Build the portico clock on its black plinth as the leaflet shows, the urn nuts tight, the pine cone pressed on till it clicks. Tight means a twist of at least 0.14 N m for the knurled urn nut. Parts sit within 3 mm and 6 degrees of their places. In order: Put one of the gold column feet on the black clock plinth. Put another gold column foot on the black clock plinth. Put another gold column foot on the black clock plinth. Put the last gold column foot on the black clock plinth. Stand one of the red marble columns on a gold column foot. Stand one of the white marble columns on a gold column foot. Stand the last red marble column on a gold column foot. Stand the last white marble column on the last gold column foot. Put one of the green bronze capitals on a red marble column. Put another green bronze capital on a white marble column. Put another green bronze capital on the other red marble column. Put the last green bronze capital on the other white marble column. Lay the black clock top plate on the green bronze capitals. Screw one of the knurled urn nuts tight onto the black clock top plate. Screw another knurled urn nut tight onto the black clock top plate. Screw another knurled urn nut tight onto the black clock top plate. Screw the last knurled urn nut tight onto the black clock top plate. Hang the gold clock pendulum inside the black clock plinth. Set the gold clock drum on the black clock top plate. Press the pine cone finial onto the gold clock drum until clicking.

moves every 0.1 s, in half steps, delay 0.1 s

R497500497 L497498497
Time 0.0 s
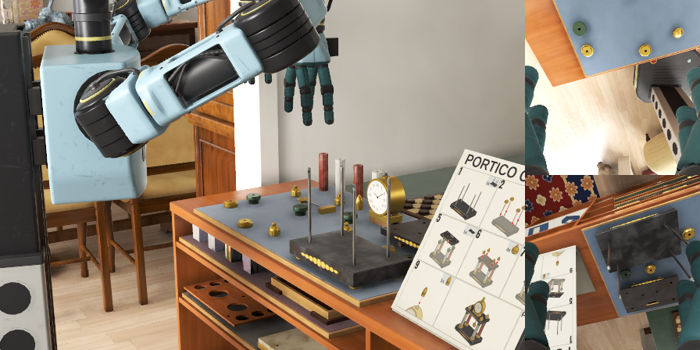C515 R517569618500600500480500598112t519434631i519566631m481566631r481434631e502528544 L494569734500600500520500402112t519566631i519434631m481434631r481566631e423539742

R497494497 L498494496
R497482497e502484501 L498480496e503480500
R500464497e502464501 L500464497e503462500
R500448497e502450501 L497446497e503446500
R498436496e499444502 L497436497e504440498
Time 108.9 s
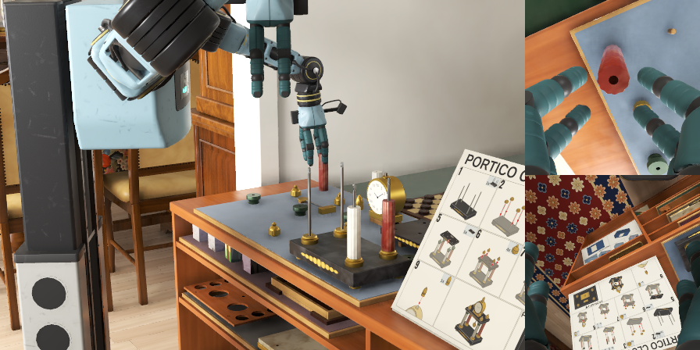C515 R500546555500600500502500600112t519434631i519566631m481566631r481434631e470520491 L532628780510599501511500401039t518527631i519473631m481473631r481527631e468542740

Lt500493499i500506500m500506500r500494500
Lt500487499i500512500m500512500r500488500
Lt500488500i500512500m500512500
Lt500497499i500506499m500506499r500495499
Lt500487495i500520492m500520492r500480492
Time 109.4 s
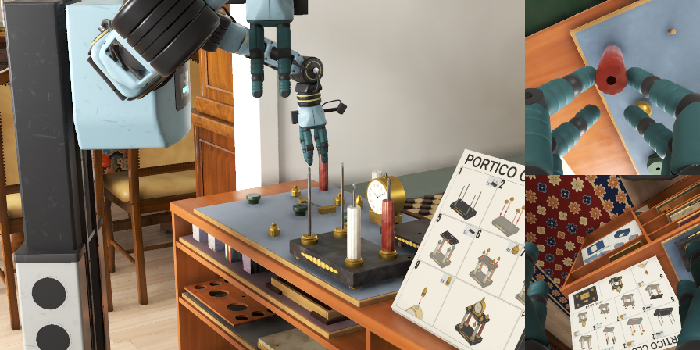C515 R500546555500600500502500600112t519434631i519566631m481566631r481434631e470520491 L532627780510599501511500401019t518517631i519482631m481483631r481517631e468542740

Lt500479489i500532482m500530483r500469483
Lt500475487i500536478m500533479r500467479
Lm500523485r500477485
L497492496i500535479
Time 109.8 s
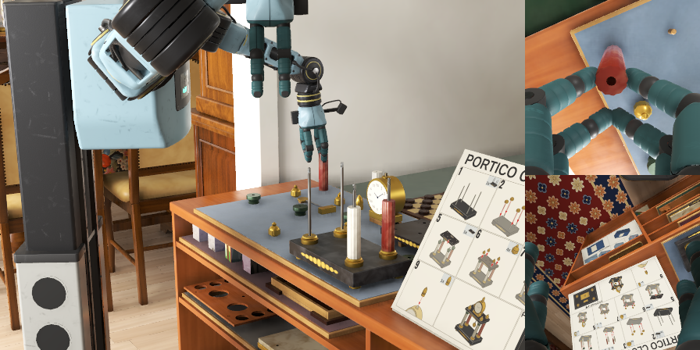C515 R501546555500600500502500600112t519434631i519566631m481566631r481434631e470520491 L532628780510600501511500401015t518515629i519483630m481495626r481505626e468542740

L497470496t500477489m500522486r500478486
L498448492t500478489i500534480r500479486
L498432474t500478490m500521487r500479487
L497424451i500534481r500480487
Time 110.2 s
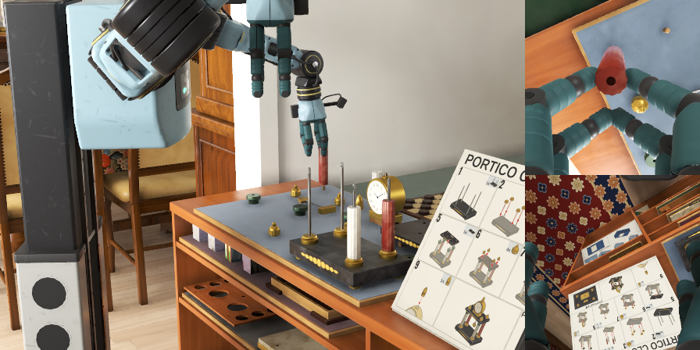C515 R501546555500600500502500600112t519434631i519566631m481566631r481434631e470520491 L532621778510599501511500401015t518515629i519483630m481495626r481505626e464540741

L495426420500498500500t500479490i500533481m500520487
L495434395i500533482m500520488r500480488
L493442378500496500500i500532482m500519488r500481488
L494448372t501480491m500519489r500481489
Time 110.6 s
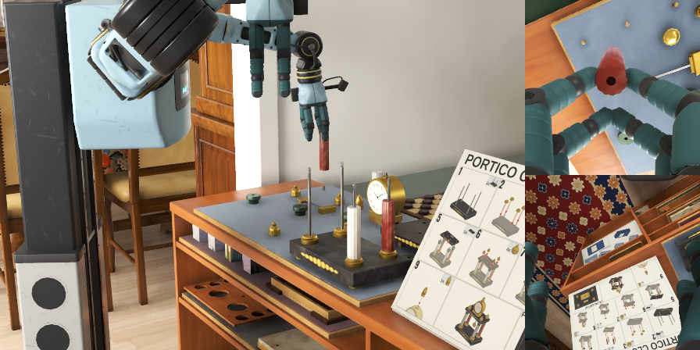C515 R500546555500600500502500600112t519434631i519566631m481566631r481434631e470520491 L531609762510599502513501401015t518515630i519483630m481495626r481505626e453538742

L493452369497496501500e472500496
L493456369497496501500i500531483m500518489r500482489e483502498
L494458367497496501500e494504499
L493460366497496501500t500481492i500531484
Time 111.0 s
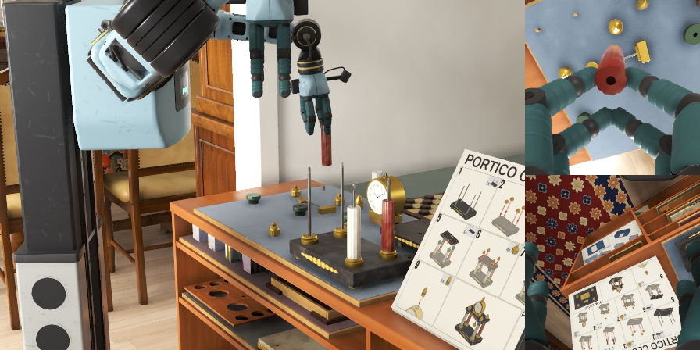C515 R501546555500600500502500600112t519434631i519566631m481566631r481434631e470520491 L530601739511599502515501401015t519515630i519483630m481495627r481505627e448538741

L493460366497496501500i500530484m500517490r500483490
L493460366497496501500
L493460366497496501500
L493460366497496501500t499482492i500529485m500516491r500484491
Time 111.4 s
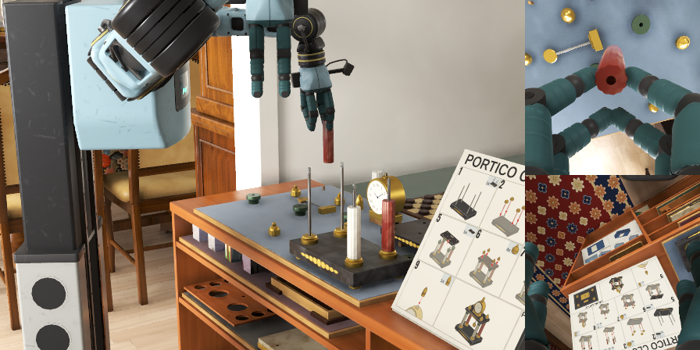C515 R500546555500600500502500600112t519434631i519566631m481566631r481434631e470520491 L530594716511599503518501402016t519515630i519483630m481495627r481505627e452538742

L493460366497496501500
L493460366497496501500m500515491r500485491
L493460366499496502500t500483493i500528486
L493460366499496502500e603484478
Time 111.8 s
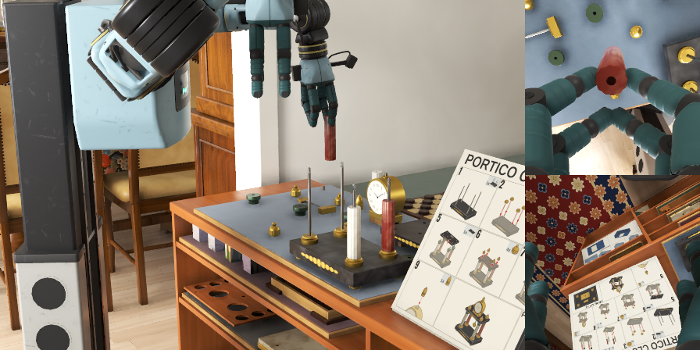C515 R500546555500600500502500600112t519434631i519566631m481566631r481434631e470520491 L529587693511599503520500402016t518515630i519483630m481495627r481505627e465537741

L492460371m500515492e607480469
L492462375497496501500e603474465
L494466390
L495472404
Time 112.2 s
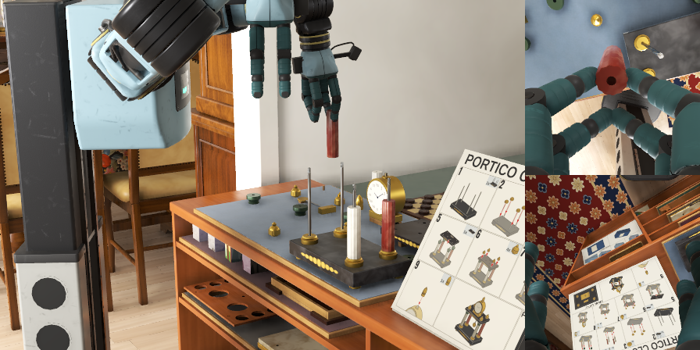C515 R501547555500600500502500600112t519434631i519566631m481566631r481434631e470520491 L528580671510599503523501403016t518515630i519483630m481494627r481505627e483533735

L493482424i500527487m500514492r500486492
L495490443
L496496466
hold
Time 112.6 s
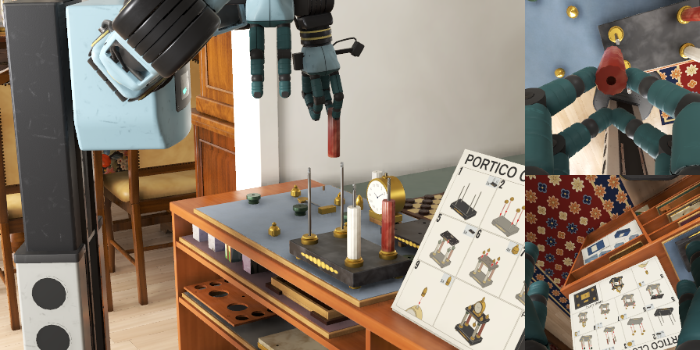C515 R501546555500600500502500600112t519434631i519566631m481566631r481434631e470520491 L528578660510599503523500403016t518515630i519483631m481494627r481505627e493531729

hold
hold
hold
hold
hold
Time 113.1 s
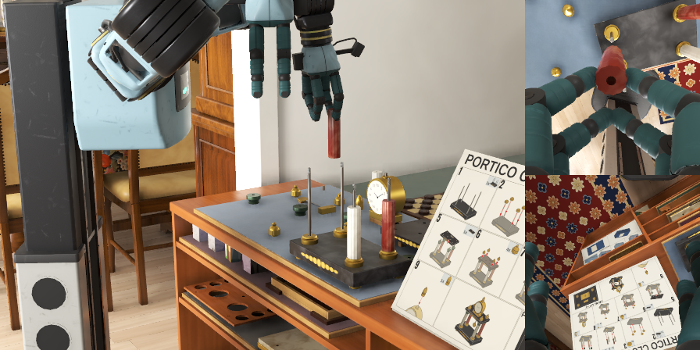C515 R501546555500600500502500600112t519434631i519566631m481566631r481434631e470520491 L528578660510599502523500403016t518515630i519483631m481494627r481505627e493531729

L498500504
hold
hold
L497498501
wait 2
L506500501
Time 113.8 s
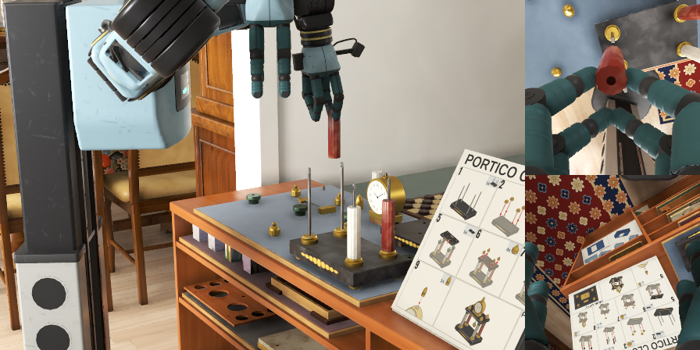C515 R501546555500600500502500600112t519434631i519566631m481566631r481434631e470520491 L528578660510599502523500403016t518515630i519483631m481494627r481505627e493531729

L512502504
L518504505
L516506504
L512506504
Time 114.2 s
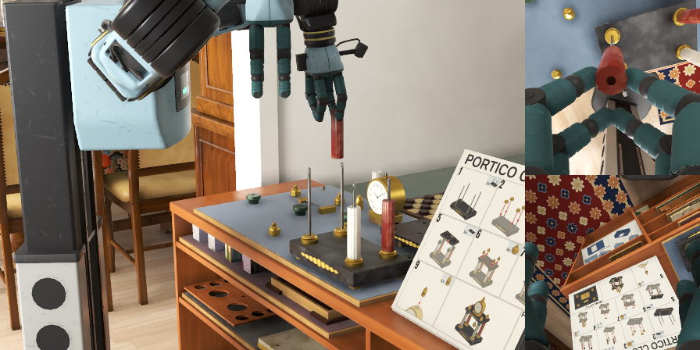C515 R501546555500600500502500600112t519434631i519566631m481566631r481434631e470520491 L530579661510600502523500403016t518515630i519483631m481494627r481505627e493531729

L505506503
L501508503
L497510501
L498510499
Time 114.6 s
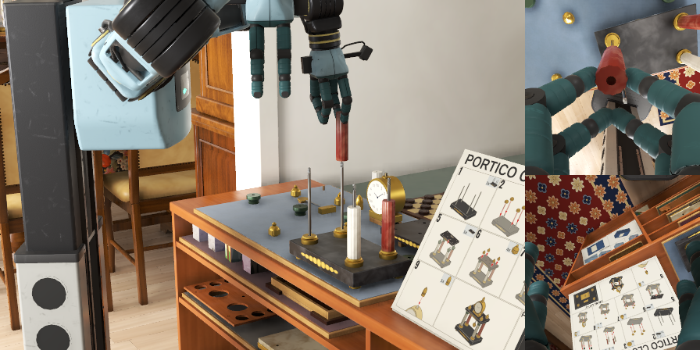C515 R500546555500600500502500600112t519434631i519566631m481566631r481434631e470520491 L532581661510600502523500403016t518515630i519483631m481494627r481505627e493532729

L498510499
hold
hold
L497500501t500484494r500487493
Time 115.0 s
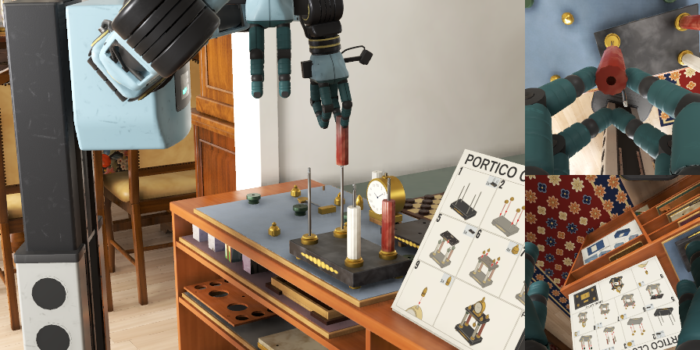C515 R501546555500600500502500600112t519434631i519566631m481566631r481434631e470520491 L532582661510599502523500403016t518515630i519483631m481494627r481505627e494532729

hold
hold
L497506501i500526487m500513493
L498514499t500485493i500525488m500512493r500488493
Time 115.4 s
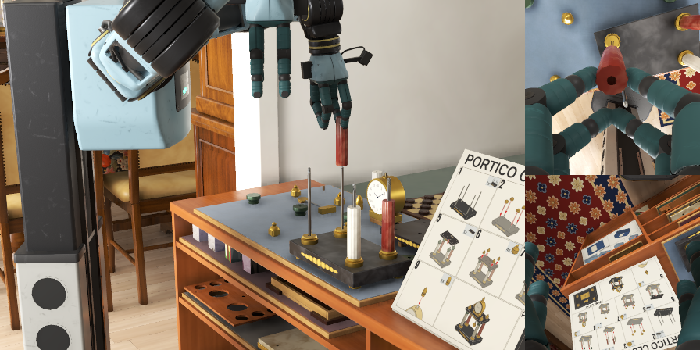C515 R500546555500600500502500600112t519434631i519566631m481566631r481434631e470520491 L532582661510599502523500403016t518515630i519483630m481494627r481505627e493533729

L498522499t500485494i500524489m500512494r500489494
L498528499m500511494
L496532498
L496534498t500486494
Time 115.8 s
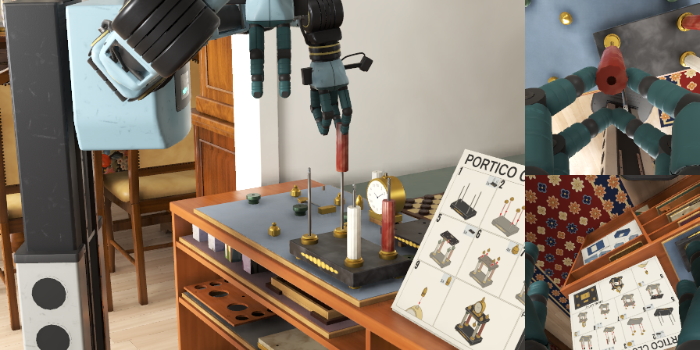C515 R501546555500600500502500600112t519434631i519566631m481566631r481434631e470520491 L532587661510600502523500403016t518515630i519483631m481494627r481505627e494534729

L496538498i500524489
L497542501
L497546501e501508498
L497550501
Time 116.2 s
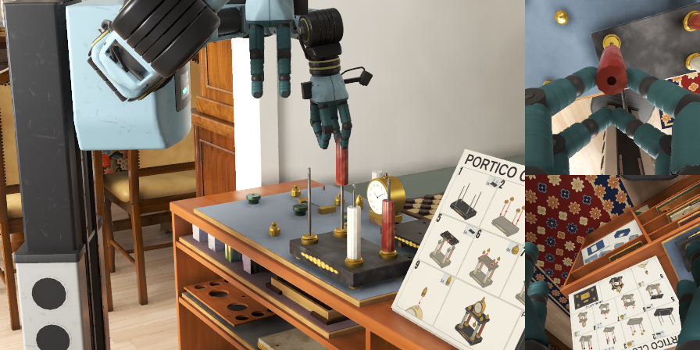C515 R500546555500600500502500600112t519434631i519566631m481566631r481434631e470520491 L532594661510600502523500403016t518515630i519483631m481494627r481505627e494537729

L498554499
L498558499
L497558501
L497556501
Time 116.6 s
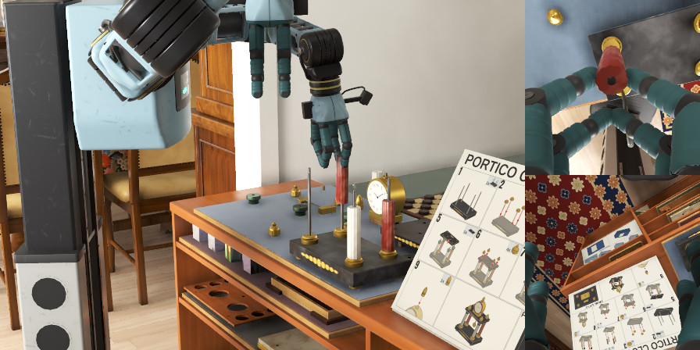C515 R500546555500600500502500600112t519434631i519566631m481566631r481434631e470520491 L532604661509600502523500403016t518515630i519483631m481494627r481505627e495540728

L497548501
L497542501
L496532500
L496524500
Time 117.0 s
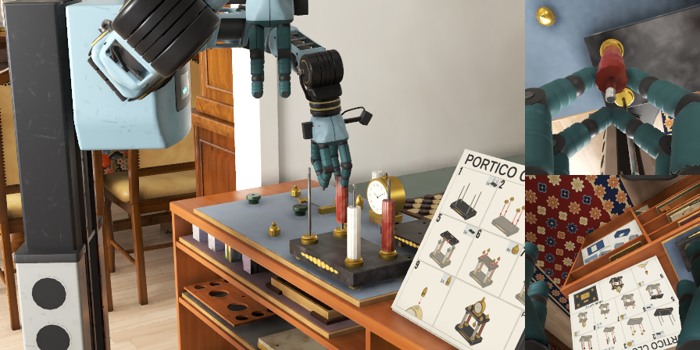C515 R501546555500600500502500600112t519434631i519566631m481566631r481434631e470520491 L532613661510600502523500403016t518515630i519483631m481494627r481505627e495543728

L498514499
hold
hold
hold
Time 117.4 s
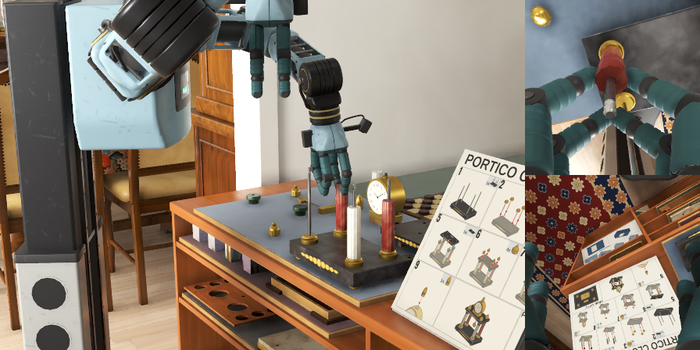C515 R500546555500600500502500600112t519434631i519566631m481566631r481434631e470520491 L532615661510599502523500403016t518515630i519483631m481494627r481505627e495543727

hold
Lt500493497i500513495m500506497r500494497
Lt500500501i500499500m500499500r500499500
L497502501t500502500i500498500m500498500r500502500
Lt500504500i500496500m500496500r500504500
Lt500511500i500490500m500487502r500514502
Lt500511500i500489500m500485503r500516503
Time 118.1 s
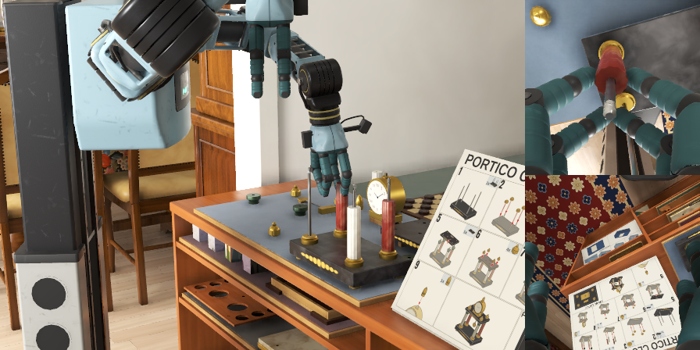C515 R501547555500600500502500600112t519434631i519566631m481566631r481434631e470520491 L532616661510599502523500403023t518518630i519480631m481491627r481508627e495544727

Lt500507500i500494500m500485503r500515503
Lm500490502r500510502
Li500501500m500494501r500506501
hold
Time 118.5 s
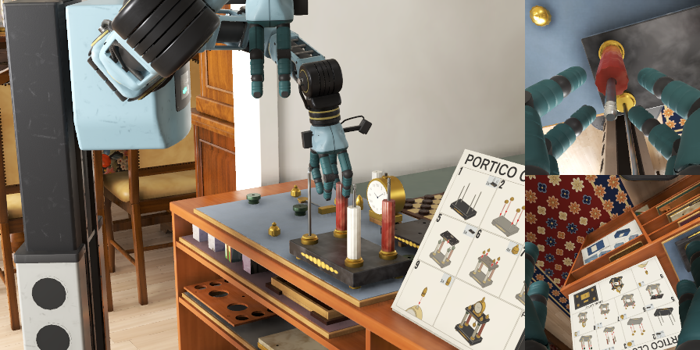C515 R500546555500600500502500600112t519434631i519566631m481566631r481434631e470520491 L531616661510599502523500403039t518527631i519472631m481476630r481524630e495544727

L499484502
L499460502
L503430506500502500500m500499500r500501500
L512408516500506500500
